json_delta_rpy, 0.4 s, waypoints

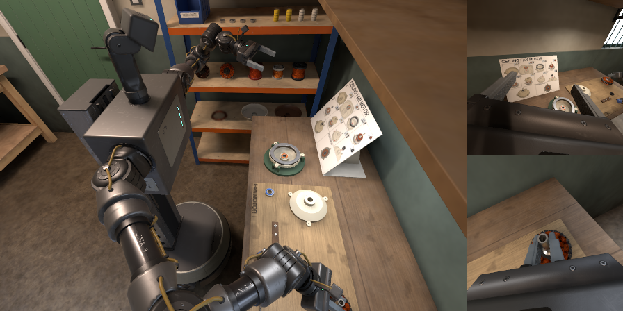R 665 -435 908, 74 -21 -64, -28 -96 0, 16. L 454 393 1206, 89 -40 -22, -43 -89 -13, 110. Base. Camera 421 -573 1628, -10 68 -73, 99 10 -4

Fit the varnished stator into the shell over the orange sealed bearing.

{"right": {"position": {"x": -6.7, "y": 46.8, "z": 45.1}, "rotation": {"roll": 0.2, "pitch": -0.4, "yaw": 1.8}, "grip": 0.00}, "left": {"position": {"x": -0.5, "y": 0.4, "z": 0.2}}}
